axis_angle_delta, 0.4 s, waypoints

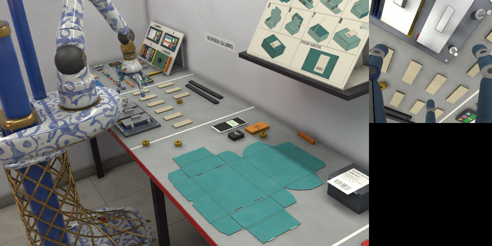R 363 207 90, 1 -6 -100, -2 100 -6, 142, tips 0 -82 146, 71 41 147, -71 41 146. Base. Camera -217 -1439 808, 39 79 -47, 87 -48 -7

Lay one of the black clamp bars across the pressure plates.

position: 1.2 -0.2 0.0; rotation: 0.00 -0.01 -1.00 2.0; gripper: 14.0; thumb: 0.0 0.7 0.0; index: -0.5 -0.3 0.0; middle: 0.6 -0.4 0.0
base: 0.0 0.0 0.0
